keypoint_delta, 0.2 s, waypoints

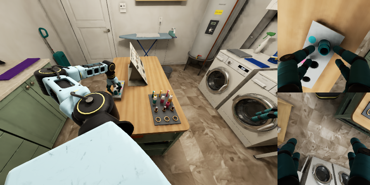R 476 307 122, 0 100 0, -52 0 86, 112, tips 19 -66 131, 19 66 131, -19 66 131, -19 -66 131. L -197 534 550, 1 100 1, -92 2 -39, 38, tips 19 27 131, 19 -27 131, -19 -36 134, -19 36 134. Base. Head 59 45. Camera 594, 0 71 70, 100 0 0

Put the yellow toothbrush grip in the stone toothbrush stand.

R500500500500500500500500500 L500496500496500499505500503t500500500i500499500m500503499r500497499 B500500500
